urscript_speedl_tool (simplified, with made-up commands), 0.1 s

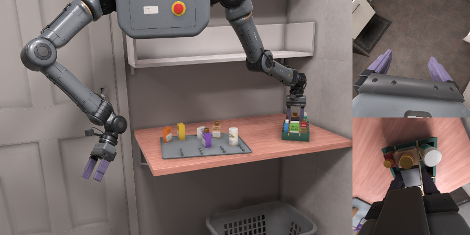R 606 466 1641, 0 100 0, 94 0 -35, 52. L -322 483 1062, -37 74 -56, -62 26 74, 94. Base. Camera 536, -1 25 97, 100 4 0

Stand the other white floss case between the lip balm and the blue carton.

right: speedl(in_tool([-0.078, -0.036, -0.118, 0.00, 0.00, 0.04]), a=5)
right: rq_move(160)
left: speedl(in_tool([0.000, 0.000, 0.000, 0.00, 0.00, 0.00]), a=5)
left: rq_move(0)
set_base([0.000, 0.000, 0.00])
